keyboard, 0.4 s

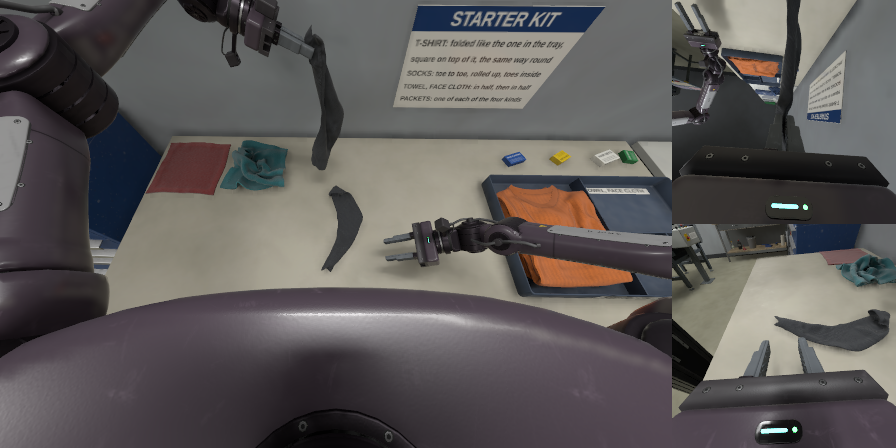R 150 597 220, -90 44 -1, -1 0 100, 40. L -61 265 558, 90 44 0, -1 2 100, 4. Base. Head 0 63. Camera 713, 0 89 45, 100 0 0

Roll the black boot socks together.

L> d29 f8 w32 z2
